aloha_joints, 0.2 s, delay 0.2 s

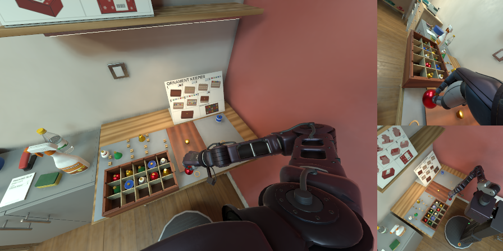R joints 51 66 -94 136 23 -41 40, 324 -106 146, 4 5 -100, 63 77 7, 0, tips 13 30 105, 13 49 106, 6 37 58, -8 34 52, -18 33 46. Torso joints 827. Base. Head -20 50. Camera 121 -30 704, 60 -22 -77, -34 -94 0
[0.882, 1.147, -1.637, 2.381, 0.403, -0.719, 0.704, 0.00, 0.013, 0.030, 0.105, 0.013, 0.049, 0.106, 0.006, 0.037, 0.058, -0.008, 0.034, 0.052, -0.018, 0.033, 0.046, 0.827, 0.000, 0.000, 0.000, -0.350, 0.874]

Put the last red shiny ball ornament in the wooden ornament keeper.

[0.844, 0.684, -1.587, 2.339, 0.313, -1.119, 0.868, 0.00, 0.013, 0.036, 0.103, 0.015, 0.043, 0.103, 0.006, 0.037, 0.058, -0.008, 0.034, 0.052, -0.018, 0.033, 0.047, 0.828, 0.000, 0.000, 0.000, -0.349, 0.874]
